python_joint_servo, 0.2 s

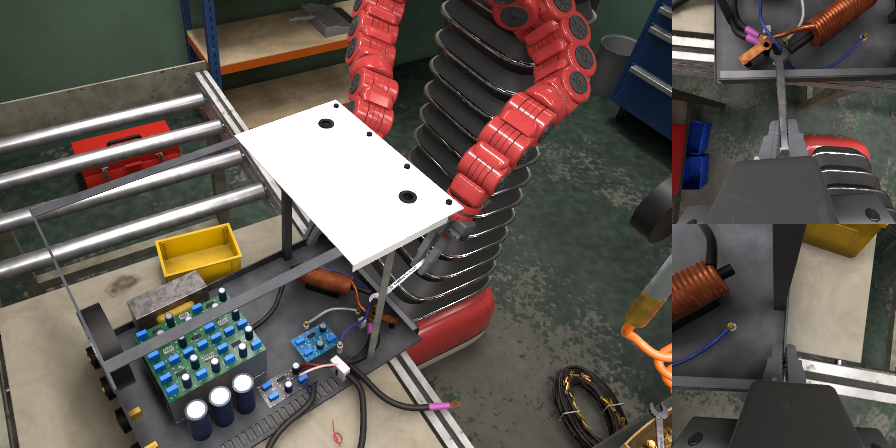R joints -73 6 12 15 0 -24 61, 470 158 40, 43 1 -90, 10 -99 3, 4. L joints 43 -7 29 30 60 -21 -9, 329 352 84, 39 -1 -92, 16 -98 8, 9. Torso joints 872. Camera 857 863 916, -37 -59 -72, -87 48 6
right.servo_j([-1.278, 0.113, 0.208, 0.269, -0.008, -0.417, 1.067])
right.gripper.move(0.004)
left.servo_j([0.751, -0.125, 0.510, 0.526, 1.056, -0.373, -0.158])
left.gripper.move(0.009)
torso.move(0.872)

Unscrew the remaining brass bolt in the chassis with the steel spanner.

right.servo_j([-1.286, 0.115, 0.207, 0.267, -0.023, -0.423, 1.083])
right.gripper.move(0.000)
left.servo_j([0.750, -0.125, 0.510, 0.526, 1.056, -0.373, -0.159])
left.gripper.move(0.000)
